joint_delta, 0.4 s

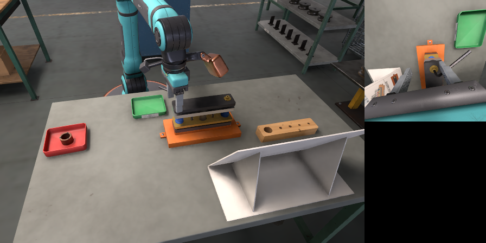R joints -27 9 85 0 86 -88, 671 317 183, 0 1 -100, -90 -43 -1, 70. Camera 1274 381 668, -72 -5 -69, -8 100 1

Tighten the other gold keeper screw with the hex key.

R439501500498506457501
